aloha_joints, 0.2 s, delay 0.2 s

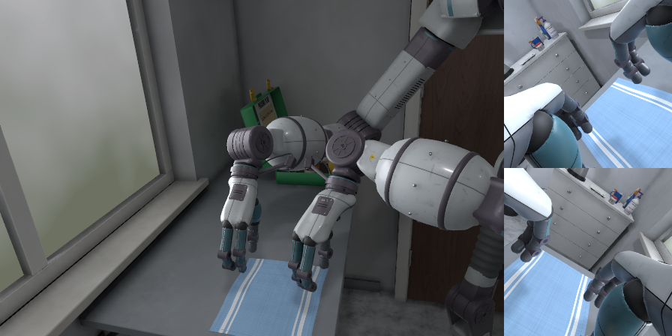R joints 32 28 -18 93 48 -69 -23, 709 -220 79, 3 1 -100, 76 64 4, 56, tips 21 20 153, 30 96 155, 6 96 154. L joints 55 14 -75 99 8 -101 94, 612 -94 74, 3 0 -100, -91 -41 -3, 56, tips 21 -20 153, 30 -96 154, 6 -96 155. Torso joints 558. Base. Camera 980 436 560, -40 -84 -36, -89 45 -9
[0.951, 0.252, -1.304, 1.719, 0.148, -1.763, 1.636, 0.47, 0.021, -0.020, 0.153, 0.030, -0.096, 0.154, 0.006, -0.096, 0.155, 0.554, 0.487, -0.309, 1.619, 0.831, -1.209, -0.409, 0.47, 0.021, 0.020, 0.153, 0.030, 0.096, 0.155, 0.006, 0.096, 0.154, 0.558, 0.000, 0.000, 0.000]

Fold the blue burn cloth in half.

[0.922, 0.202, -1.277, 1.588, 0.134, -1.754, 1.694, 0.47, 0.021, -0.020, 0.153, 0.030, -0.096, 0.154, 0.006, -0.096, 0.154, 0.639, 0.447, -0.367, 1.434, 0.895, -1.193, -0.569, 0.47, 0.021, 0.020, 0.153, 0.030, 0.096, 0.155, 0.006, 0.097, 0.154, 0.558, 0.000, 0.000, 0.000]
